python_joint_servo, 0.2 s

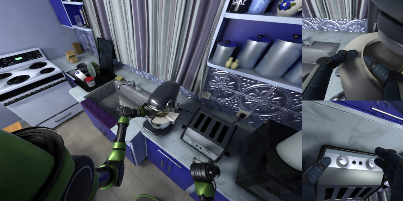R joints -19 -21 127 -47 -89 -68, 428 -212 1036, 52 1 -85, -3 100 -1, 85, tips 0 -52 145, 12 51 147, -12 51 147. L joints 16 11 93 66 -76 28, 702 237 1133, 93 -18 -33, -23 -97 -12, 25, tips 0 28 145, 12 1 143, -12 -30 147. Torso joints 791. Base. Head 19 44. Camera 111 27 1801, 68 23 -69, 32 -95 0
right.servo_j([-0.326, -0.369, 2.214, -0.827, -1.556, -1.190])
right.gripper.move(0.085)
right.move_thumb(0.000, -0.052, 0.145)
right.move_index(0.012, 0.051, 0.147)
right.move_middle(-0.012, 0.051, 0.147)
left.servo_j([0.281, 0.184, 1.628, 1.146, -1.324, 0.489])
left.gripper.move(0.025)
left.move_thumb(0.000, 0.028, 0.145)
left.move_index(0.012, 0.001, 0.143)
left.move_middle(-0.012, -0.030, 0.147)
torso.move(0.791)
base.move(0.000, 0.000, 0.000)
head.move(0.324, 0.766)

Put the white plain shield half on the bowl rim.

right.gripper.move(0.086)
right.move_thumb(0.000, -0.053, 0.145)
left.servo_j([0.281, 0.182, 1.612, 1.151, -1.316, 0.472])
left.gripper.move(0.010)
left.move_thumb(0.000, 0.020, 0.142)
left.move_middle(-0.012, -0.017, 0.144)
